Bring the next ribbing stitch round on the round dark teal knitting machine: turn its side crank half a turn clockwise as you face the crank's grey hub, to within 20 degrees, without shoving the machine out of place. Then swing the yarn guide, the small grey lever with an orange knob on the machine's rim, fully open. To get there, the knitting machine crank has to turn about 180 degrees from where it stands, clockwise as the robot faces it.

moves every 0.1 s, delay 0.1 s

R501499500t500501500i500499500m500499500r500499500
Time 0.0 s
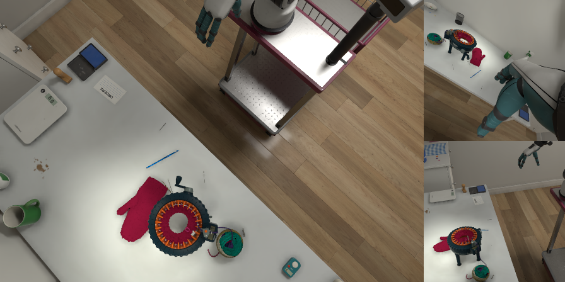C579 R505654356500600500431500428096t515488623i521606624m504606625r487607622e583590451

R499503495499500501500t500512501i500488501m500488500r500488500
R496509488498499502500t500511501i500487501
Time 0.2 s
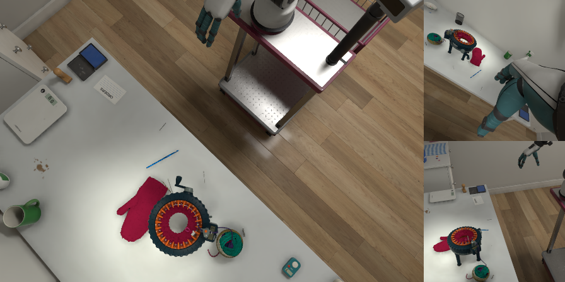C579 R504655356500600500431500428096t515491624i521602625m504603625r487603622e582590450

R490520477496498503500t500514501i500487501m500488500r500489500
R485530467494497505500t500513500i500488500m500488500r500488500
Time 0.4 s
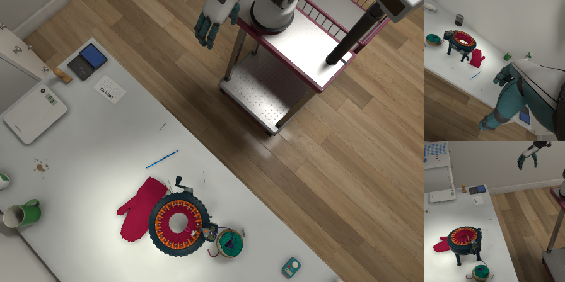C579 R503657353499600498432498427081t515498624i521593625m504596625r487596622e581590449

R482535461492497505500t500513500i500489500m500488500r500488500
R482536460491497505500t500512500i500490500m500488500r500488500
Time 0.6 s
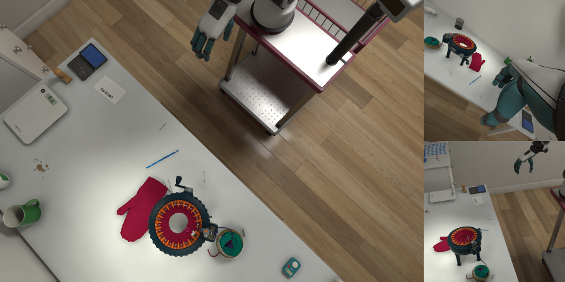C579 R499664345495600494434492426066t515506624i521586626m504589625r488589622e577587444

R482537460491497506500t500511500i500490500m500488500r500488500
R482537461491496506500t500505500i500497500m500499500r500494500
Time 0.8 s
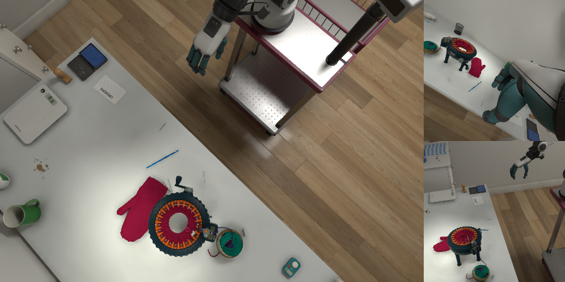C579 R494674335491599486436484425049t515515625i521579626m504579625r488580622e566585432

R483536462490496506500t501519497i500489498m500495499r500495500
R484537463490496506500t500501500i500497500m500499500
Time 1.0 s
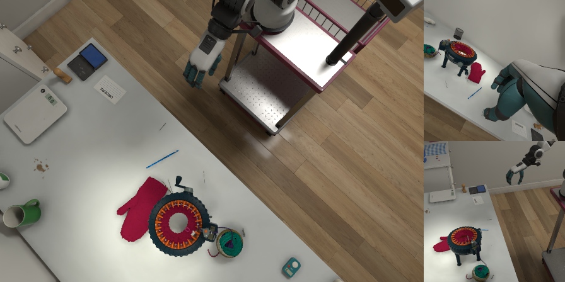C579 R491679329489598481438479424045t515518624i521577626m504579625r488577622e562584428

R485536464489497506500t501513497i500489498m500492498
R485536465489497506500t499493501i500503501m500498500
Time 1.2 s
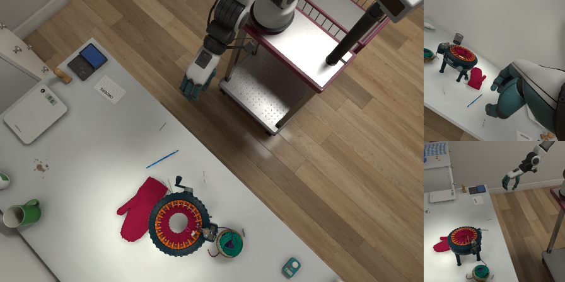C579 R487689319485595473442469425033t515525624i521571625m504575625r488575622e549585414

R486536466489497506500
R487535468489497506500
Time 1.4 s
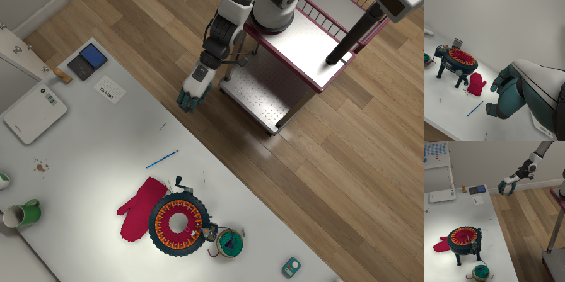C579 R485695313483593467444463426032t515525623i521571625m504573624r488575622e544586409

R488535469489497506500
R489536469489497507500
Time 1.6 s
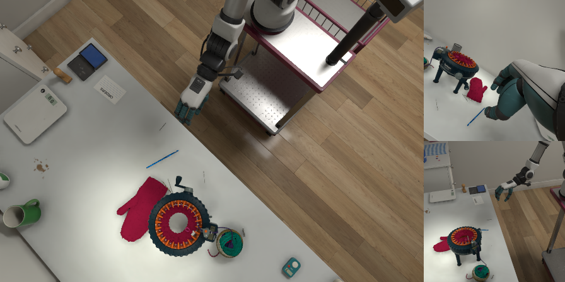C579 R482702306480589460447456428039t514520624i521574626m504574625r488575622e534589399

R490537469488498507500
R490538469487499507500
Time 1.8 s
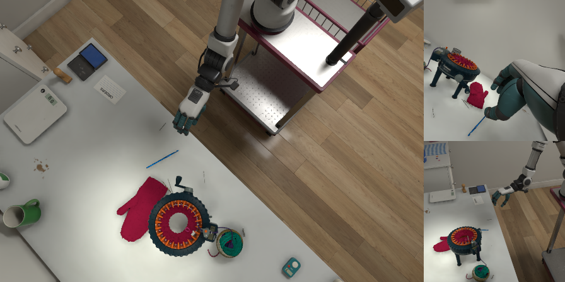C579 R479712298476584451452446431040t514519624i521574626m504574625r488575622e520599384

R491537470486499508500
R492537471485499508500
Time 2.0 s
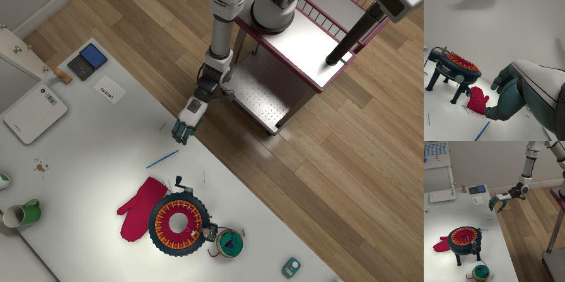C579 R477717293473579445454439435040t514519624i521574626m504574625r488575622e516604378

R492536471484499508500e460562455
R492537469482500509500
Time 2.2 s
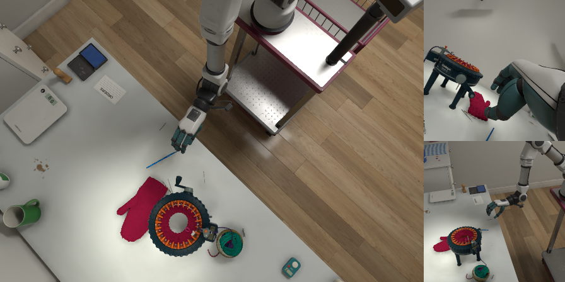C579 R475725286470571437458430442040t514519624i521574626m504574625r488575622e508615368

R493532470482500510500
R496524473483501509500
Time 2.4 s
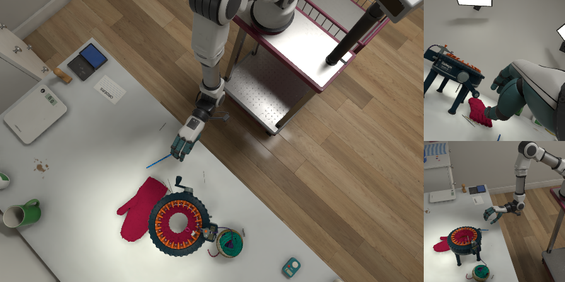C579 R473734278465558426464419454040t514519624i521574626m504574625r488575622e498635355

R496516479486501507500
R497509486491501505500
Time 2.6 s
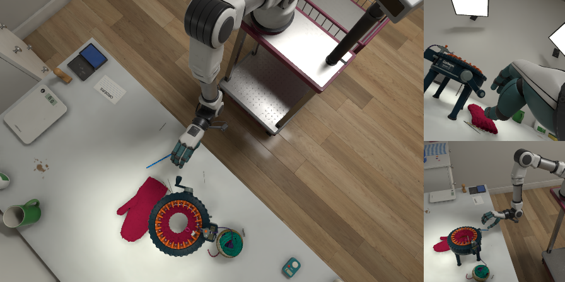C579 R472737274462550422467414461040t514519624i521574626m504574625r488575622e497641352

R499503492495500503500
hold
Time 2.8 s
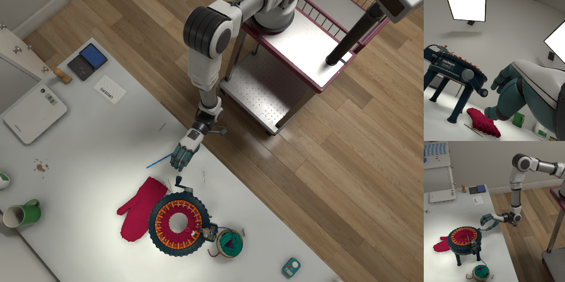C579 R472738271460544420470411466040t514519624i521574626m504574625r488575622e495648349

R501498500499500501500
hold
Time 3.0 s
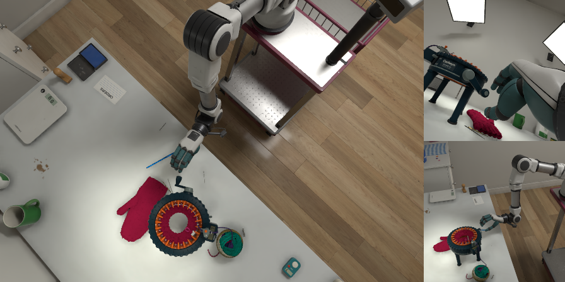C579 R472738271460543419470410467040t514519624i521574626m504574625r488575622e495650348

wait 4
R501497501
hold
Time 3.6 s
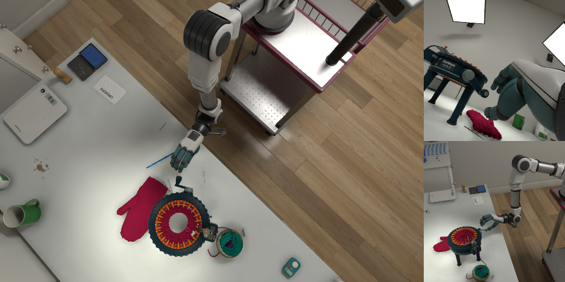C579 R472738271460543419471410467040t514519624i521574626m504574625r488575622e495650348

hold
hold
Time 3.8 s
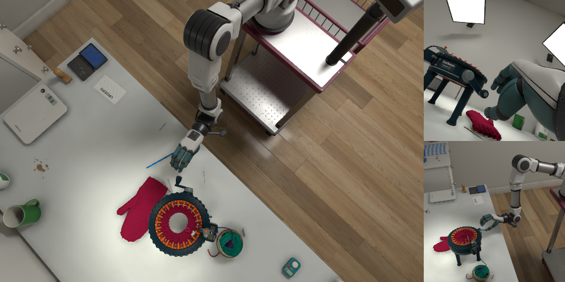C579 R472738271460543419471410467040t514519624i521574626m504574625r488575622e495650348

R500498493t501505500i500494499m500496500r500495500
R499497485
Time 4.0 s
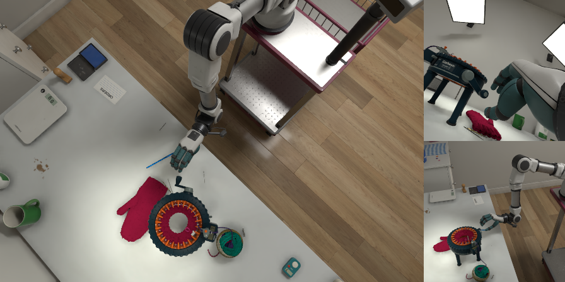C579 R472738271460543419471410467040t514519624i521574626m504574625r488575622e495650348

R497497478t500505500i500494500m500496500r500495500
R496497477t500504500i500496500m500496500r500494500
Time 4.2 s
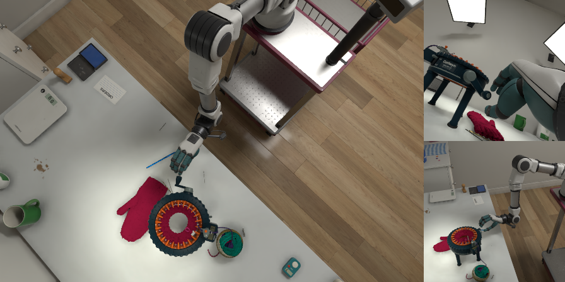C579 R471738267460543419471410467032t515523624i521569625m504571625r488571622e496650347

R497498482t500504500i500496500m500496500r500495500
R499498489t500504500i500501500m500496500r500494500
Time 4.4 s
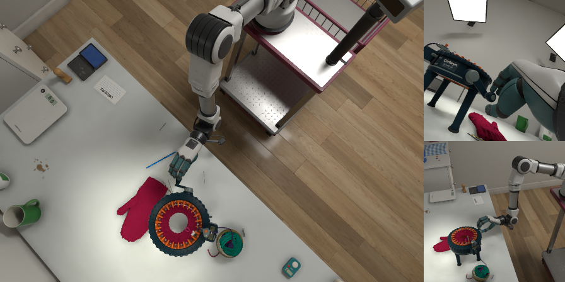C579 R470737262460543419471410467028t515525624i521567625m504569625r488567622e497651346

R500498495t500504500i500501500m500496500
Rt500504500m500496500
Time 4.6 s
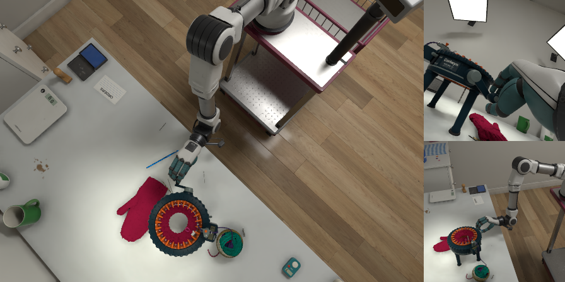C579 R470737260460543419471410467024t515528624i521567625m504566625r488564622e497652346

Rt500502499i500497500m500501500
Rt500507498i500494499m500499499r500498500
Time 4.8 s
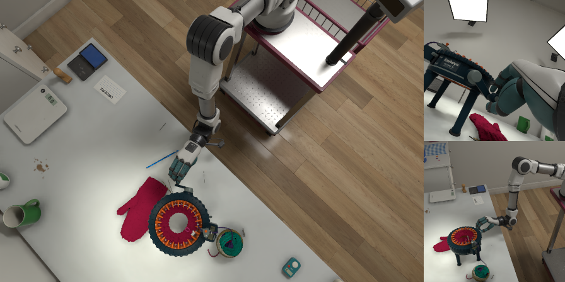C579 R470737260460543419471410467021t515530624i521568625m504564625r488563622e497652345

Rt501512496i500491498m500497499r500497500
Rt501515496i500491498m500495499
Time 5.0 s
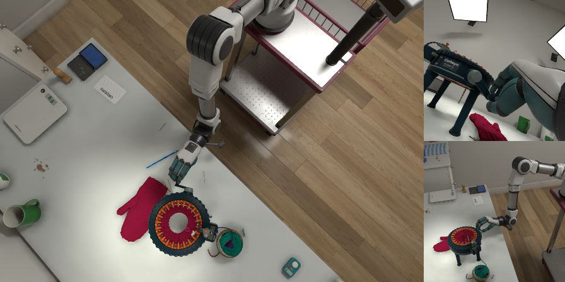C579 R470737260460543419471410467016t515533623i521564625m504564624r488561622e497652345

Rt501508498i500495499m500498500
Rt501508498i499495499
R500498500501501500500m500498499
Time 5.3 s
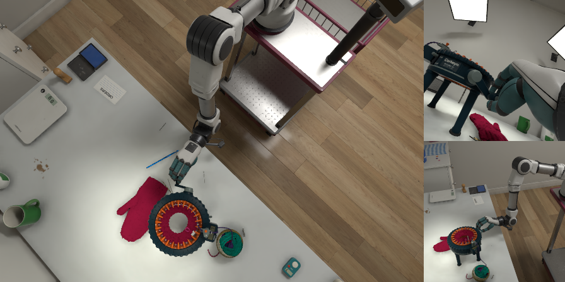C579 R470737260460543419471410467015t515533623i521563625m504564625r488560622e497652345

Rt500510497i499494498m500497499r500499500
R501498500500500500500i500493498
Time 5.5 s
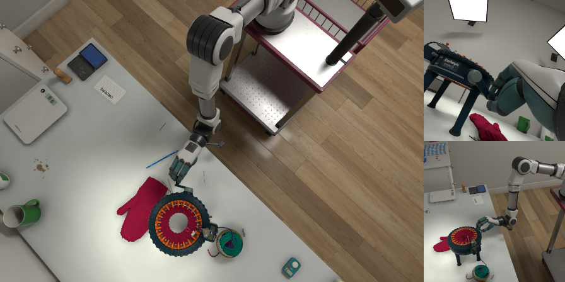C579 R470737260460543419470410467015t516533624i521563625m504564625r488560622e497652345

Rt501512497m500497499
R500499501t501513496i500493498m500496499
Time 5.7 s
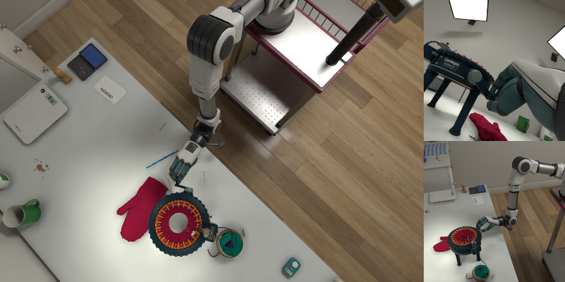C579 R470737260460543419470410467015t515533623i521563625m504563625r488559622e497652345

R501500501499500497500
R502501500498500492500t501514496i499492498r500499500
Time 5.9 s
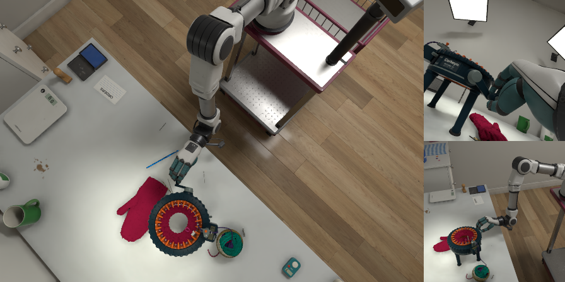C579 R470737260460543419470410467014t515533624i521563625m504563625r488559622e497652345

R503504499496500485500i499491498m501495499
R505507499494500478500m501495498
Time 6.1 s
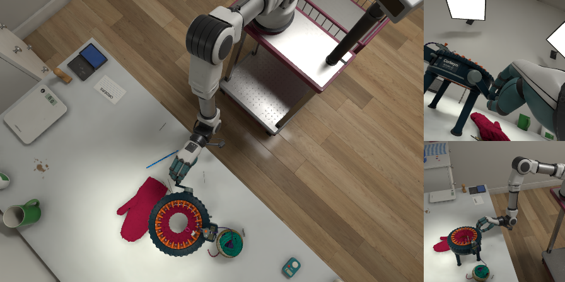C579 R470738260463544418464412469014t515534624i521563625m504563625r488559622e495652347

R507508499493500472500t502514495m501494498
R510509498492500467500i499490497
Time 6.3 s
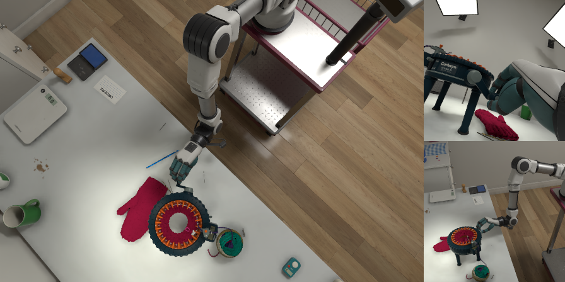C579 R472740260470546416450418473014t515534624i521563625m504563625r488558622e493652349

R511508497492500465500
R512507497491500465500
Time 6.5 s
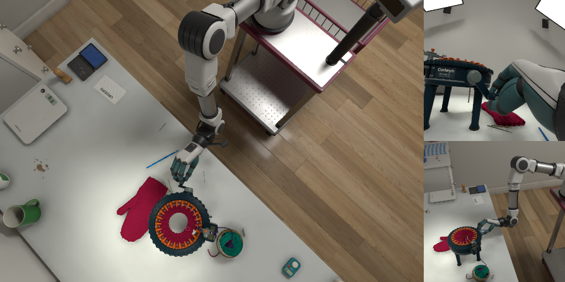C579 R473741259479547415436427476014t515534624i521563625m504563625r488558622e491653350

R512505497491500466500
R514504497491500465500
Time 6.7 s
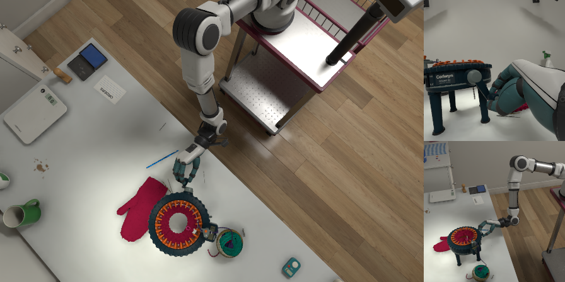C579 R477743258493545411416449481014t515534624i521563625m504563625r488558622e485654355

R514502497491499465500
R515500496491499465500
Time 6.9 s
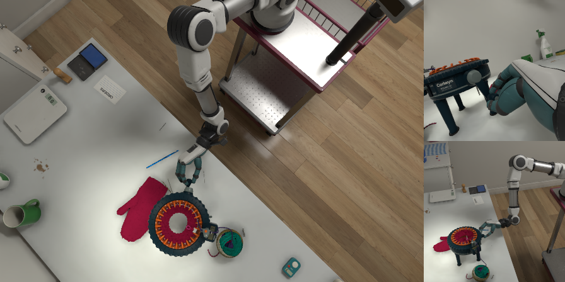C579 R480744258504540408406470483014t515534624i521563625m504563625r488558622e481655358

R515498496491499465500
R515496496491500465500e477513523
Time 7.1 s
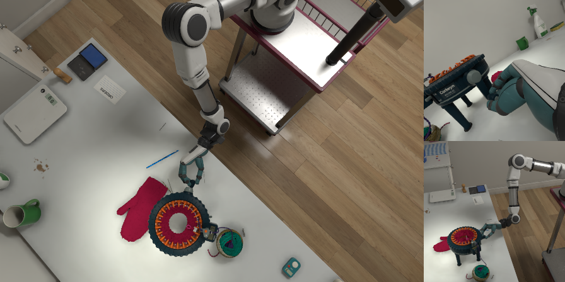C579 R483744257513532406401493484014t515534624i521563625m504563625r488558622e477657363

R514495497491500465500
R513493497491499466500
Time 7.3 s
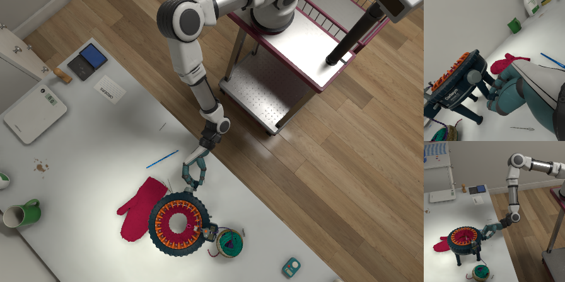C579 R485743256518524405402512484014t515534624i521563625m504563625r488558622e475658365

R513491497491499465500
R512490497491499466500
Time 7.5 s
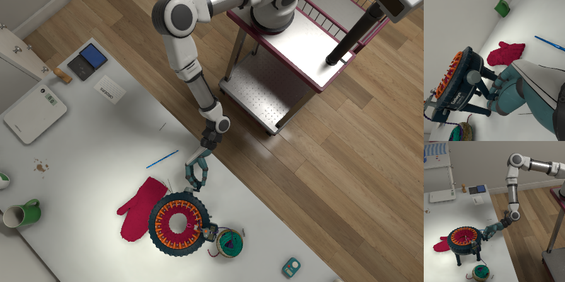C579 R488741256523513404408534483014t515534624i521563625m504563625r488558622e470662370

R511488497491499466500
R509487498491499466500
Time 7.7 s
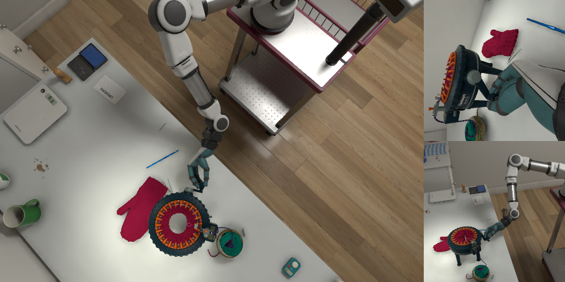C579 R490739255525501403419555480014t515534624i521563625m504563625r488558622e466666375

R508486498490499465500
R505486499490500466500
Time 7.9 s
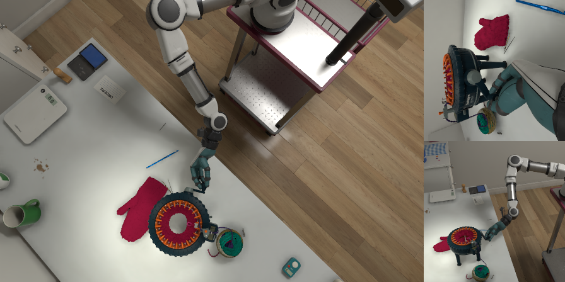C579 R492736255524490403435572476014t515534624i521563625m504563625r488558622e462672381

R503485500491500466500
R502484500491500465500
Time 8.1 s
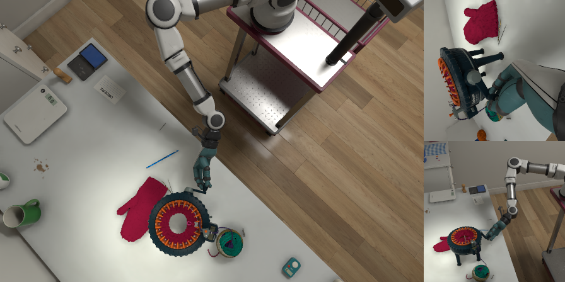C579 R493733254520478404454584471014t515534624i521562625m504563625r488558622e458680386

R500485500491499468500
R499487501492499472500
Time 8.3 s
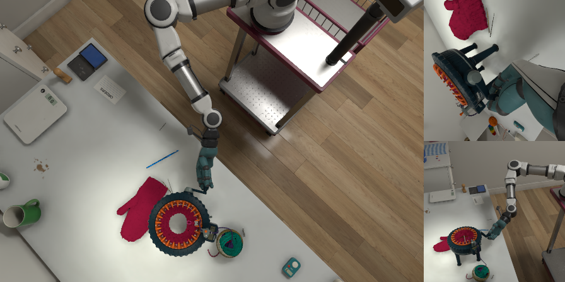C579 R493730254513469406476591466014t515534624i521562625m504563625r488558622e456689391

R499489501493500478500
R499493500495500485500
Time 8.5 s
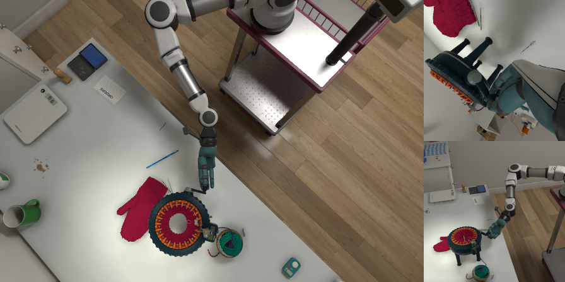C579 R492726255504460408500592460014t515534624i521562625m504563625r488558622e455701397

R500496500497500491500
hold
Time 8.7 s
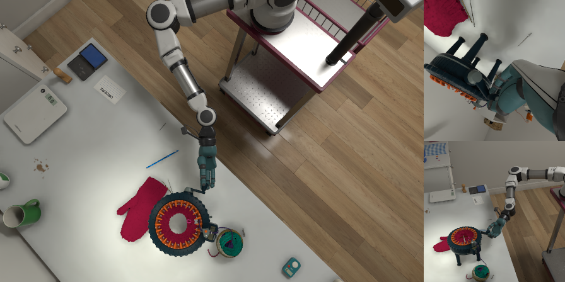C579 R492726255501458409507591458014t515534624i521562625m504563625r488558622e455704398

R501498500
R501498500500500500500t501509497i500494498m500496498
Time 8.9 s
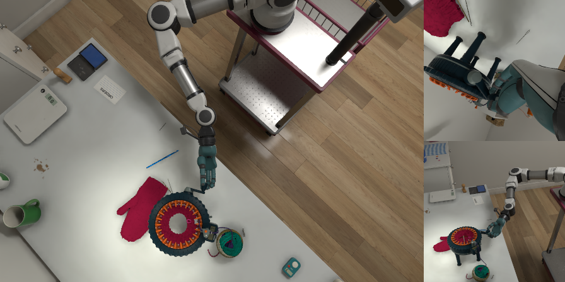C579 R492725255499457410510590457014t515534624i521562625m504563625r488558622e455705399

hold
hold
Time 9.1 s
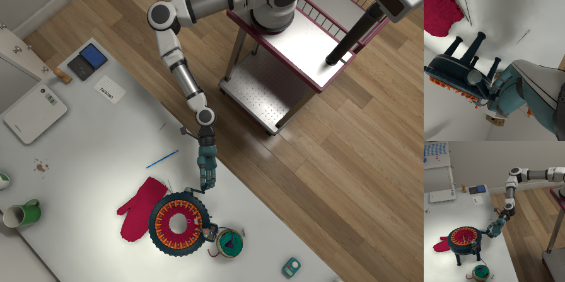C579 R492725255499457410510590457015t515533624i521563625m504563625r488558622e455705399

R501499500m500496499
R501499501t501504499i500497499m500498499
R502499502t500499500i500501500m500501500
R502499503t500498500i500503500m500503500r500503500
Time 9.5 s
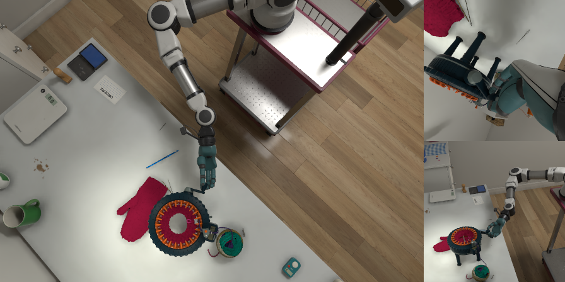C579 R492725255499457410510590457015t515533624i521563625m504563625r488558622e455705399

R502499504t500496500i500504500m500504500r500505500
R503499507t500487500i500511500m500511500r500513500
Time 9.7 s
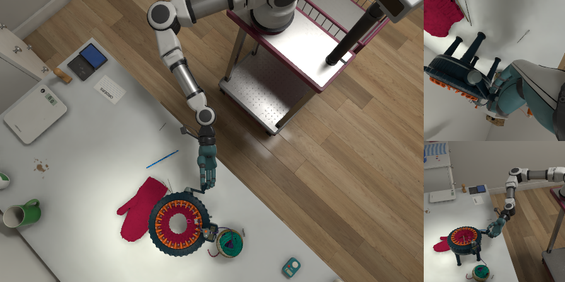C579 R492725255499457410510590457018t515532624i521564625m504565625r488558622e455705399

R505498511t500476500i500522500m500519500r500525500
R506497517t500473500i500524500m500524500r500530500
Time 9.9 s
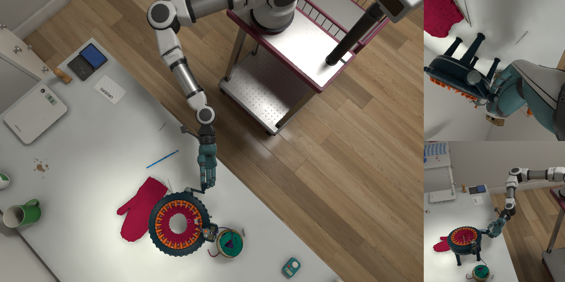C579 R492725256499457410510590457026t515528624i521568625m504569625r488564622e454706400

R506495521500500501500t500481500i500517500
R505493519505502508500
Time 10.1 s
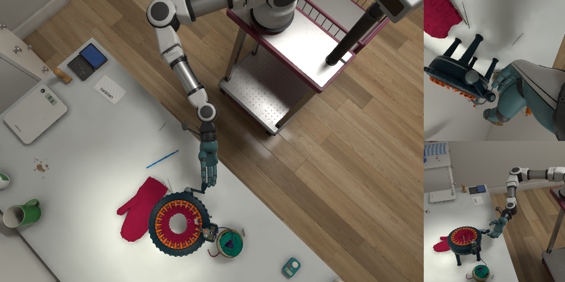C579 R493725260499457410510590457059t515510624i521585626m504584625r488583622e454706403

R503492513510504515500
R499496507515505521500
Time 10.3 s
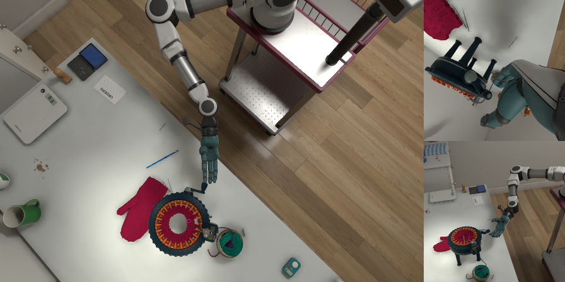C579 R494724264500459409506591459075t515502624i521592626m504592625r488593622e453701405

R493501505518505525500
R488503502519505528500
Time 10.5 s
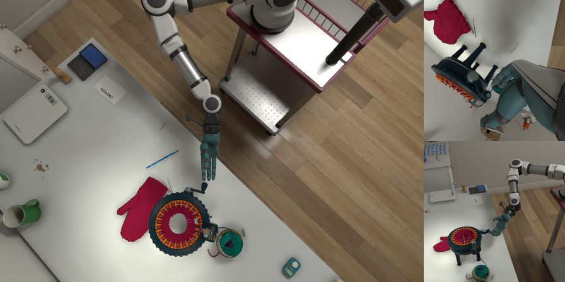C579 R493724265502468405492594468076t515501624i521592626m504593625r488594622e453686402

R483503498519505528500
R479500493519504527500
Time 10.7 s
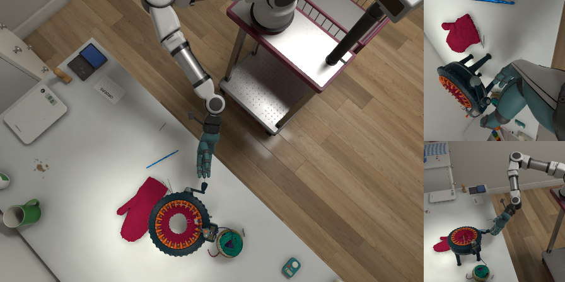C579 R491725266504481402472594481076t515501624i521592626m504593625r488594622e457669396

R477496490519503527500
R477490488519502528500
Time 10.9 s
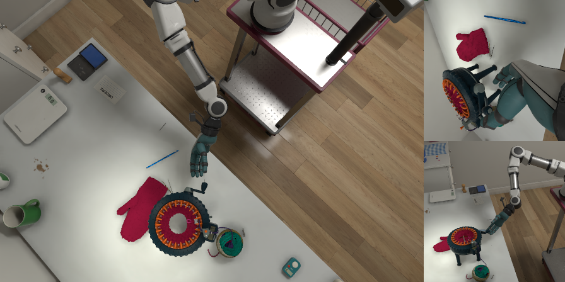C579 R485726264503498400449586497076t515501624i521592626m504593625r488594622e467649385

R479484487519501528500
R483477487519499528500
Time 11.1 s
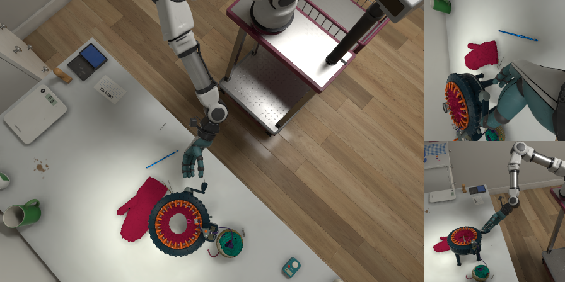C579 R480725262501511401433574508076t515501624i521592626m504593625r488594622e477638378

R488471486519498527500e547460474
R493469487519498524500e544467478
